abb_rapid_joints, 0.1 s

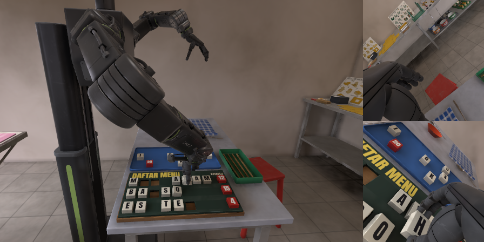R joints 49 64 -96 104 101 -31 -71, 338 -213 65, 0 0 -100, 2 100 0, 31, tips 13 15 105, 20 59 105, 5 59 105, -8 34 48, -18 34 43. L joints 147 60 -127 135 83 -69 73, 429 202 470, 0 0 -100, -100 0 0, 81, tips 13 10 103, 18 -89 104, 3 -90 105, -11 -90 102, -24 -88 86. Torso joints 831. Base. Camera 241 -796 482, 11 94 -32, 99 -11 3
T_ROB_R: MoveAbsJ [48.7,64.3,-96.1,104.4,101.1,-31.3,-70.6], vmax, fine, tool0;
T_ROB_R: g_MoveTo 31.1;
T_ROB_R: Set_thumb [12.7,15.3,104.6];
T_ROB_R: Set_index [19.8,59.2,105.5];
T_ROB_R: Set_middle [5.4,58.8,105.2];
T_ROB_R: Set_ring [-7.9,33.9,48.2];
T_ROB_R: Set_little [-18.0,34.3,43.3];
T_ROB_L: MoveAbsJ [147.3,60.0,-127.3,134.7,83.3,-69.1,72.7], vmax, fine, tool0;
T_ROB_L: g_MoveTo 80.6;
T_ROB_L: Set_thumb [12.6,10.4,103.3];
T_ROB_L: Set_index [17.7,-89.1,104.2];
T_ROB_L: Set_middle [3.3,-89.6,105.2];
T_ROB_L: Set_ring [-10.5,-90.1,102.1];
T_ROB_L: Set_little [-23.7,-87.9,85.7];
Set_torso [831.4];
Set_base [0.0,0.0,0.0];

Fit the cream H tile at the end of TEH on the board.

T_ROB_R: MoveAbsJ [44.4,70.0,-90.9,98.6,114.7,-36.4,-89.3], vmax, fine, tool0;
T_ROB_R: g_MoveTo 16.1;
T_ROB_R: Set_thumb [13.8,32.1,100.7];
T_ROB_R: Set_index [18.9,50.6,103.5];
T_ROB_R: Set_middle [5.1,50.0,102.3];
T_ROB_R: Set_ring [-8.0,34.9,47.4];
T_ROB_R: Set_little [-18.0,35.2,42.5];
T_ROB_L: MoveAbsJ [147.3,59.9,-127.3,134.6,83.3,-69.1,72.7], vmax, fine, tool0;
